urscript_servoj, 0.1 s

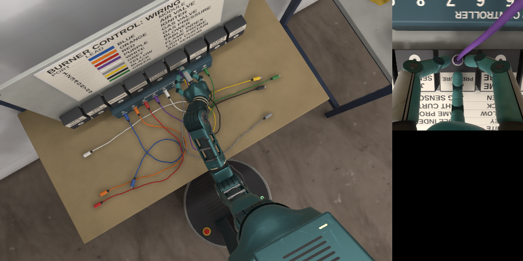R joints 3 6 108 -34 -73 -44, 601 -75 183, 91 1 -41, 20 87 46, 27, tips 0 -22 153, 19 11 152, -18 10 152. Torso joints 756. Base. Camera 269 62 1281, 11 -6 -99, -51 -86 0
servoj([0.0451, 0.1057, 1.8838, -0.5862, -1.2658, -0.7734])
rq_move(209)
set_thumb([0.000, -0.022, 0.153])
set_index([0.019, 0.011, 0.152])
set_middle([-0.018, 0.010, 0.152])
set_torso([0.756])
set_base([0.000, 0.000, 0.0000])

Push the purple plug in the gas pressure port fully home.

servoj([0.0428, 0.0604, 1.8753, -0.6102, -1.1798, -0.6995])
rq_move(208)
set_thumb([0.000, -0.023, 0.153])
set_middle([-0.018, 0.011, 0.152])
